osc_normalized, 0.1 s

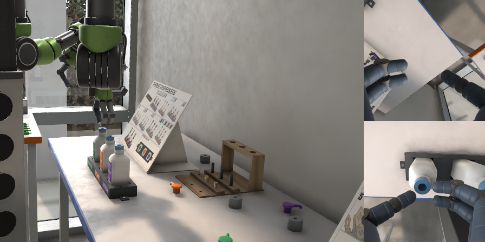R 304 100 152, 0 0 -100, -24 -97 0, 22, tips 0 -20 129, 12 19 131, -12 19 131. L 367 386 242, 0 0 -100, -34 94 0, 45, tips 0 32 130, 12 -31 131, -12 -31 131. Base. Camera -479 -1051 464, 69 69 -20, 71 -70 5

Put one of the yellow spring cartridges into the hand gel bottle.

[0.038, -0.096, 0.011, -0.011, 0.001, 0.019, 0.63, 0.000, 0.000, 0.000, 0.000, 0.000, 0.000, 0.000, 0.000, 0.000, 0.000, 0.000, 0.000, 0.000, 0.000, 0.000, 0.28, 0.000, 0.000, 0.000, 0.000, 0.000, 0.000, 0.000, 0.000, 0.000, 0.000, 0.000, 0.000]
